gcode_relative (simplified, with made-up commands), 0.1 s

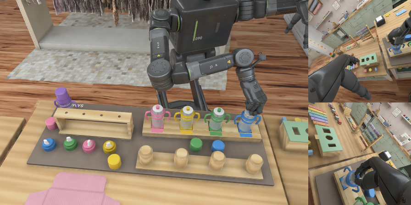R 519 5 152, 0 0 -100, 97 24 0, 5, tips 15 35 125, 25 55 126, 6 57 125, -10 43 56, -22 42 51. L 375 245 351, 0 0 -100, -100 0 0, 96, tips 15 12 123, 21 -106 124, 4 -106 125, -13 -107 122, -28 -104 102. Base. Camera 1028 -556 855, -67 20 -71, 30 95 -1

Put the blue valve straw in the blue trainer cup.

T1 G91 G1 X0.0 Y0.0 Z0.0 A0.0 B0.0 C0.0 S0.0
T1 M100 (thumb) -1.5 -3.7 1.0
T1 M100 (index) 0.8 2.5 1.0
T1 M100 (middle) 0.0 1.1 1.0
